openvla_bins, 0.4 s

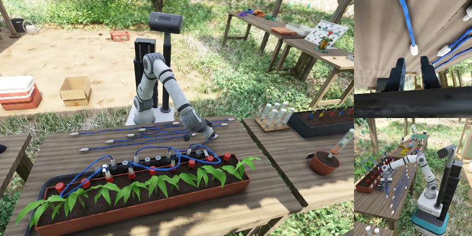R 179 83 965, 52 34 78, -57 -54 62, 23. Base. Camera 726, 6 -77 -64

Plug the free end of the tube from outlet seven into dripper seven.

128 134 133 132 131 129 54 128 128 128
